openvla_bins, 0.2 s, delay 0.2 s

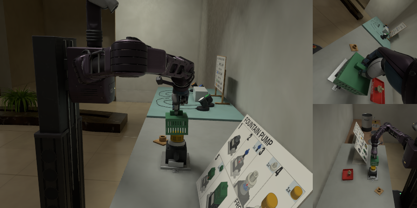R 76 30 958, -3 98 22, 7 -22 97, 9, tips 12 27 105, 19 48 106, 5 49 105, -9 35 47, -18 35 43. Base. Camera 473, 3 -97 -23

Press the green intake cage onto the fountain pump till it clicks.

129 130 132 128 128 128 0 128 128 128 128 128 128 128 128 128 128 128 128 128 128 128 128 128 128
